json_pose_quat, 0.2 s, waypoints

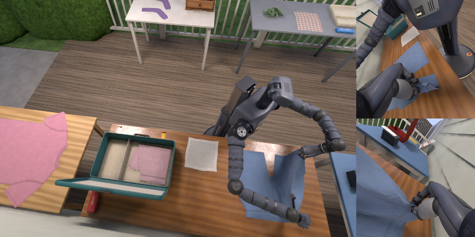R 672 -270 118, 11 10 -99, 81 57 15, 0, tips 17 35 125, 21 49 125, 6 49 127, -12 47 122, -27 49 110. L 443 65 193, 6 5 -100, 65 75 8, 0, tips 14 -37 125, 22 -51 126, 3 -51 125, -12 -47 122, -27 -49 110. Base. Camera 163 -819 1392, -35 30 -88, 65 76 0
{"right": {"position": [0.672, -0.270, 0.118], "rotation": [0.027, 0.460, 0.885, 0.070], "gripper": 0.000, "thumb": [0.017, 0.035, 0.125], "index": [0.021, 0.049, 0.125], "middle": [0.006, 0.049, 0.127], "ring": [-0.012, 0.047, 0.122], "little": [-0.027, 0.049, 0.110]}, "left": {"position": [0.443, 0.065, 0.193], "rotation": [0.017, 0.350, 0.936, 0.034], "gripper": 0.000, "thumb": [0.014, -0.037, 0.125], "index": [0.022, -0.051, 0.126], "middle": [0.003, -0.051, 0.125], "ring": [-0.012, -0.047, 0.122], "little": [-0.027, -0.049, 0.110]}, "base": [0.000, 0.000, 0.000]}

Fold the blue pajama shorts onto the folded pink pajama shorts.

{"right": {"position": [0.659, -0.280, 0.125], "rotation": [0.028, 0.460, 0.884, 0.075], "thumb": [0.020, 0.072, 0.106], "index": [0.018, 0.028, 0.115], "middle": [0.005, 0.037, 0.119]}, "left": {"position": [0.423, 0.046, 0.203], "rotation": [0.018, 0.349, 0.936, 0.037], "thumb": [0.020, -0.075, 0.105], "index": [0.019, -0.031, 0.116], "middle": [0.005, -0.041, 0.120], "little": [-0.027, -0.049, 0.109]}}
